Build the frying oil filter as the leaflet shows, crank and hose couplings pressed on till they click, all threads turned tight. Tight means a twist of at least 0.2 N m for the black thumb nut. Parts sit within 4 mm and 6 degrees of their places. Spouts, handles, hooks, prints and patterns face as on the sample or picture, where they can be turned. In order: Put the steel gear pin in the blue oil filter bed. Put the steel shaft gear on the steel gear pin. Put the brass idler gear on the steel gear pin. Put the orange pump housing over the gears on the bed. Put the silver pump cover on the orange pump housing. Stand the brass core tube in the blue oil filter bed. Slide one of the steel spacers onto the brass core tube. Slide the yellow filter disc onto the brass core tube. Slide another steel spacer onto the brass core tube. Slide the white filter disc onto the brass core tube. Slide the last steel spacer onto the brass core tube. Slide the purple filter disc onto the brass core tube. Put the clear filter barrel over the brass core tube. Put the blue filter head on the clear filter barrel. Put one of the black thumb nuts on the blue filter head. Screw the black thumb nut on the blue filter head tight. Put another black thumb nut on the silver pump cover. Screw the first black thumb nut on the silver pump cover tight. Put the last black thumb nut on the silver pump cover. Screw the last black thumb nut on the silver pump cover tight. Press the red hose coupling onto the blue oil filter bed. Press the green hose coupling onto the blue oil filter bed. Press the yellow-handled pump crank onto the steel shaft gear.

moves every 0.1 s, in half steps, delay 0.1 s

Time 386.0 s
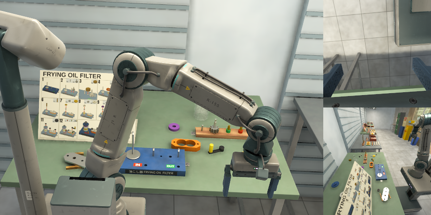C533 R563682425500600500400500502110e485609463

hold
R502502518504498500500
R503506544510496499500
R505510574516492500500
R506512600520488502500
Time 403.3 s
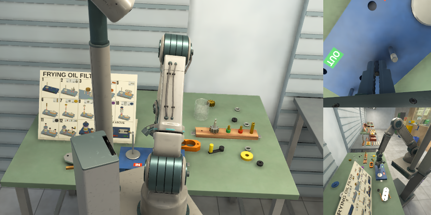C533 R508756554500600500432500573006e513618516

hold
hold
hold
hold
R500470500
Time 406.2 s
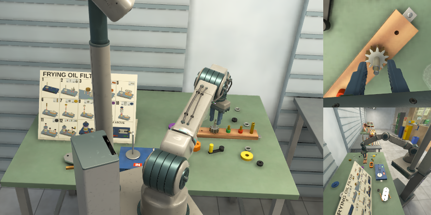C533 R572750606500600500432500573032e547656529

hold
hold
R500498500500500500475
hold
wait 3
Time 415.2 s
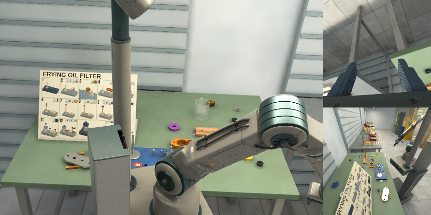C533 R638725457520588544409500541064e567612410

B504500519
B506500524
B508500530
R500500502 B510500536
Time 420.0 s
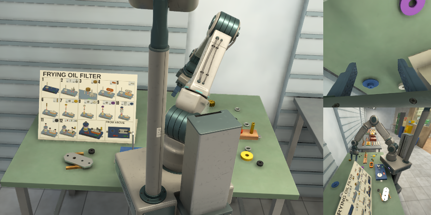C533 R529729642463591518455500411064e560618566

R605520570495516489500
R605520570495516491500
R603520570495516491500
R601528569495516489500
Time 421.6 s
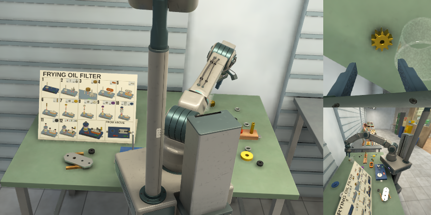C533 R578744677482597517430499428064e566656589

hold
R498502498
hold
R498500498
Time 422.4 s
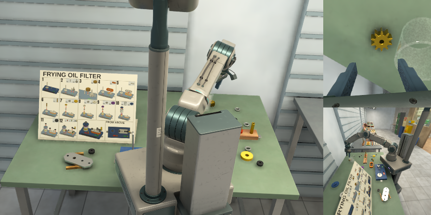C533 R578744677483597517430500429064e566653588

R488496485
R488498487
R491498489
R491498489
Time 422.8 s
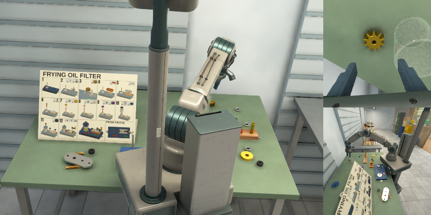C533 R575743673483597517430500429064e565648586

R493498491
R493498493
R495496495
R498492496
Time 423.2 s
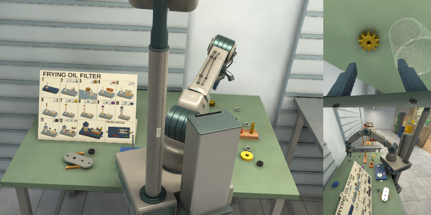C533 R574743672483597518430500428064e565646585

R500484498
R500478500
R500474500
R500478500
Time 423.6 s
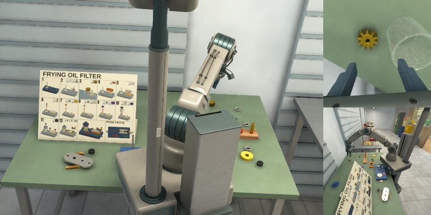C533 R573739671483597517430500428064e564643584

R500488500
hold
hold
R502502502498518498500
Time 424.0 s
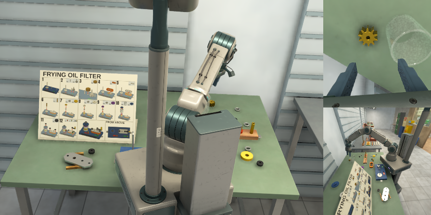C533 R573736671483597517430500428064e564642584

R504506504496538496500
R504508504493554495500
R508508503493568495500
R509510505491574495500
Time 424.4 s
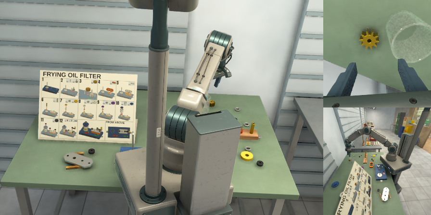C533 R574738672489598518414500448064e560641585

R508510503492576497500
R508512503490576497500
R508510501490576499500
R506510501492576501500
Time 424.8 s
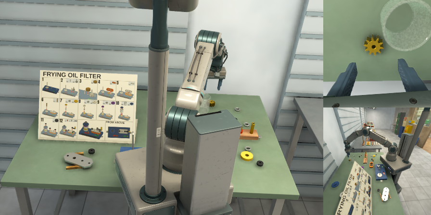C533 R576740673501599513400500510064e549644591

R504510504492578501500
R504510502490578503500
R502512502493576505500
R504512504495574507500
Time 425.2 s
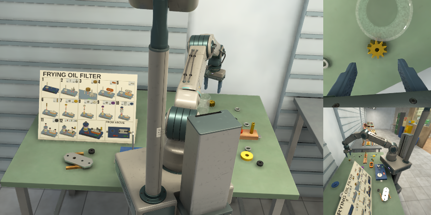C533 R577743673504600504422501563064e544651595

R502512502495568507500
R502526502496548504500
R500540502498528502500
R500552500
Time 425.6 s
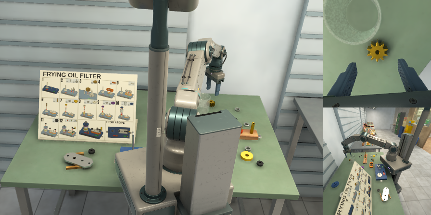C533 R577747673500600500456500590064e545660598

R500552500
R500534498500500500500
hold
hold
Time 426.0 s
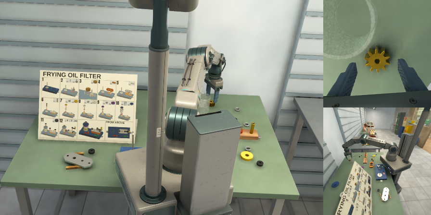C533 R577756673500600499459501591064e546664599

hold
hold
R500516500
R498534500502502500500
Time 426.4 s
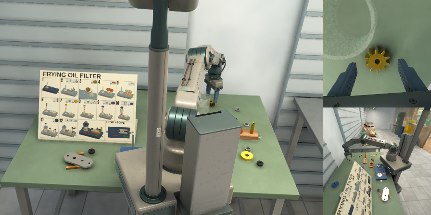C533 R577756673500600500459501591064e546664599

R498538500
R498530500
R500516500
hold
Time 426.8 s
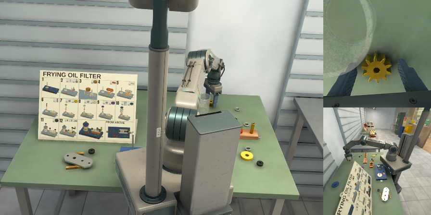C533 R577764673500600500460500592064e546669600

R500500500
R500500500500500500473
hold
hold
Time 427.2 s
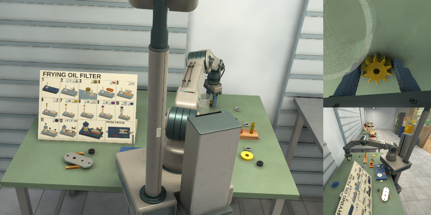C533 R577764674500600500460500592044e546669600

hold
hold
R500500498500500500493
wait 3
R500472500500506500500
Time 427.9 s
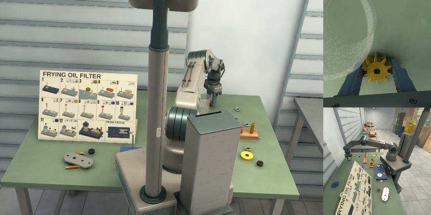C533 R577764673500600500460500592044e546668600

R498440500500514500500
R496408496500520500500
R491392489500526500500
R479392478500530500500
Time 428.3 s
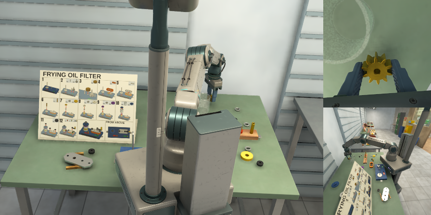C533 R577750673500600500471500596044e543656597

R465408462500530500500
R445446440500530500500
R431482424500530500500
R426500418500528500500
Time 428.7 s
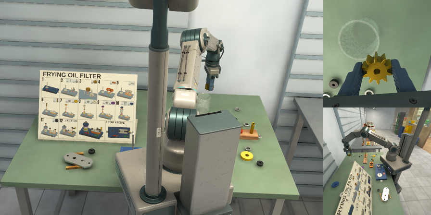C533 R567734663500600501493499600044e532635589

R428502420498528500500
R444502434498522500500
R460502454500516500500
R481502478
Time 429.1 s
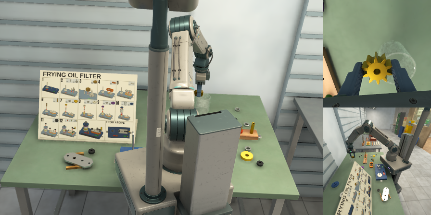C533 R554735648500600501510499599044e524625583

R495500493
R500498500
hold
hold
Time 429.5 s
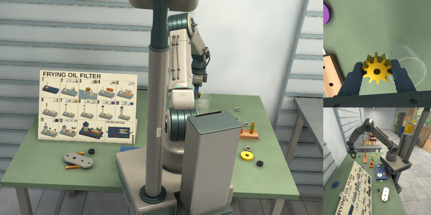C533 R551735645500600501514499599044e522623582

hold
B497500503
B490500512
B478499526
B466499542
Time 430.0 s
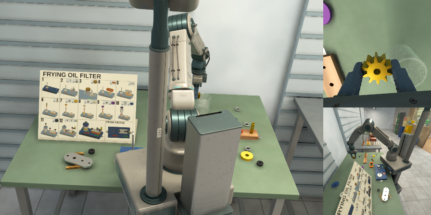C533 R550735644500600500512500599044e521623577

R498496496 B456498553
B448497562
R498498498 B442496569
B438496572
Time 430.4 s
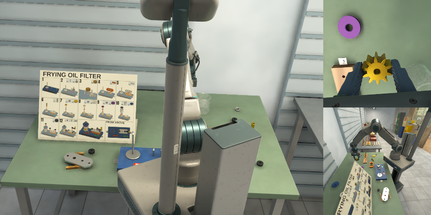C533 R532735626500600501495499600044e515623555

B436495574
B437495574
B439495570
B444496562
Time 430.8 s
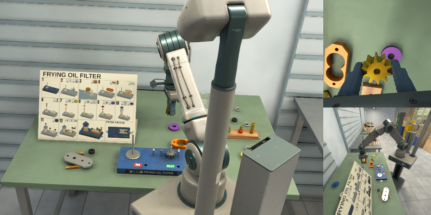C533 R514735598500600501473499596044e513623525

B451497554
B460498544
B470498533
R500500504 B482499521
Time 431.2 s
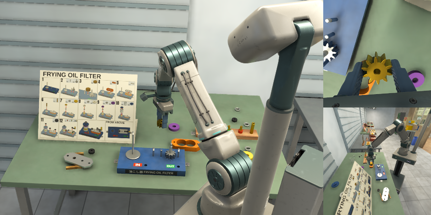C533 R507735578500600501459499591044e516623508

B493499508
R500500504
R500500502
hold
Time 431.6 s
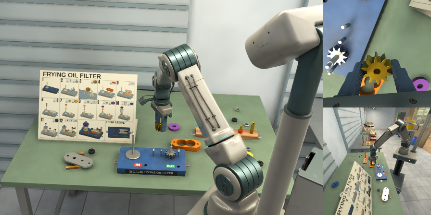C533 R506735573500600501456499590044e517623504

hold
hold
R503506475500506500500 B500500500
R506514447500512500500
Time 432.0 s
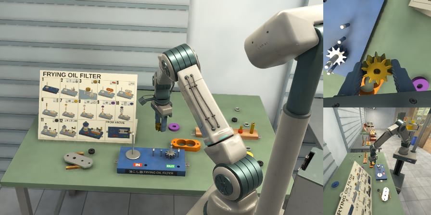C533 R506735573500600501456499590044e517623504

R507522423500516500500
R508530416500520500500
R507536437500518498500
R504536465500512498500
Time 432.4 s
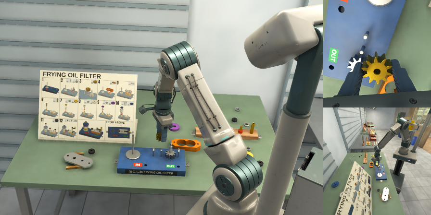C533 R507741557500600501468499595044e515619497

R503524488500506500500
hold
hold
hold
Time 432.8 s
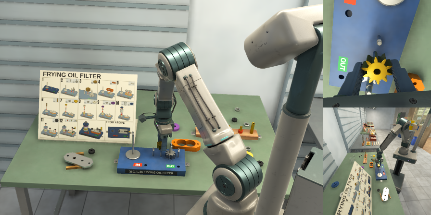C533 R508746554500600501472499596044e515620498

R496502496
R493504493
R493504493500498500500
R498506498
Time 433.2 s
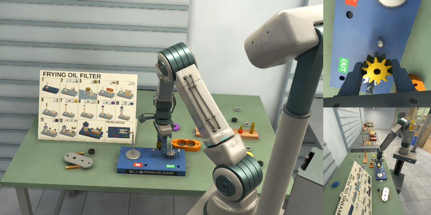C533 R507746553500600501472499596044e514620498

R500512500
R500518500
R500512500
hold
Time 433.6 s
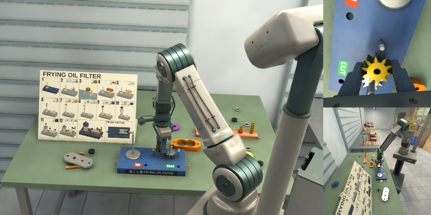C533 R507749553500600501471499596044e513622499

hold
R500510500
R500520500
R500516500
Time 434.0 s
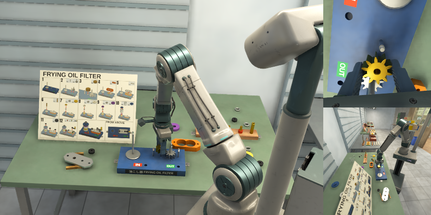C533 R507750553500600501471499596044e513622500

hold
hold
R500514500
R500528500
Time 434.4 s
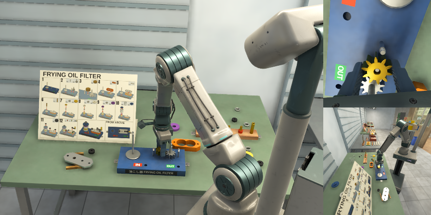C533 R507753553500600501471499596044e513624502

R500522500
R498506500500500500510
R498500500500500500509
hold
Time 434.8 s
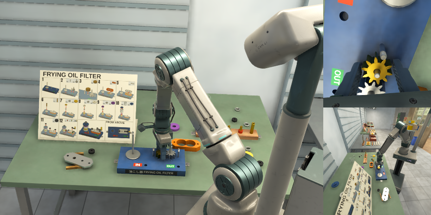C533 R506757553500600500471500596054e512626503

R502500500
hold
hold
hold
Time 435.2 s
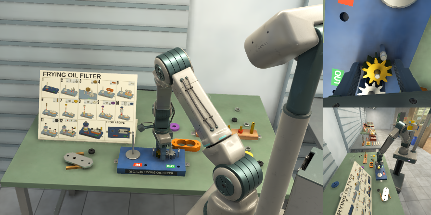C533 R507757553500600500471500596053e512626503

hold
hold
R500472500500502500500
R504442502500504500500
R524426499500510500500
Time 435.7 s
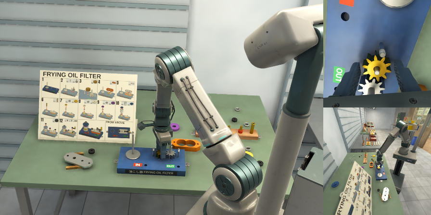C533 R507751553500600500473500596053e513623500

R552432500500518500524
R583470506500522500500
R604510514500524500500
R597536541498524500500
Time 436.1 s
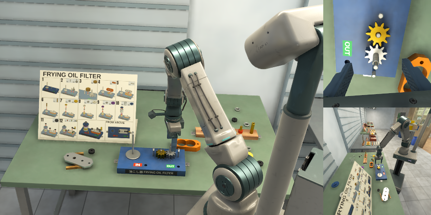C533 R520743554500600501485499599077e519616497

R578546567498522500500
R549546589500522500500
R526540598500522500500
R514530583502516498500
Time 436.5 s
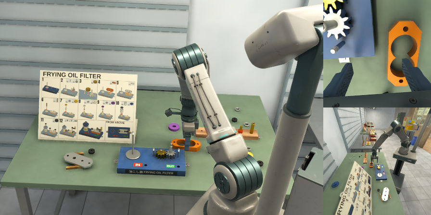C533 R536753572500600499505501600077e525630514

R507520558502510500500
R502508530502506500500
hold
R498500500500500500500
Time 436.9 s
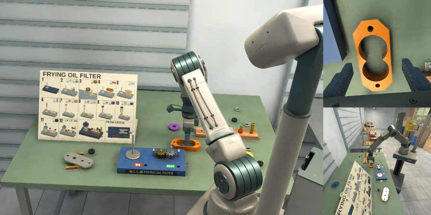C533 R537756581500600500510500599077e525636519

hold
hold
R498518496500498500500
R495534493
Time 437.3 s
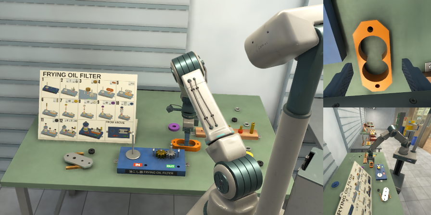C533 R536757580500600500510500600077e525637519

R497540494500498500500
R498534496
R500520498
hold
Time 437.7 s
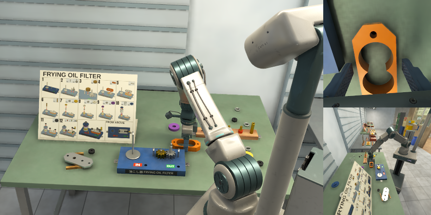C533 R536764579500600500509500600077e525640521

hold
R500500500500500500474
hold
hold
hold
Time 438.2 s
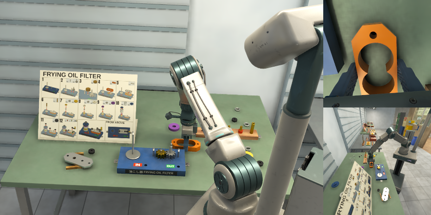C533 R536764579500600500509500600056e525641522

hold
R500498500500500500494
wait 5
R502496500
hold
R500498500
hold
R500494500
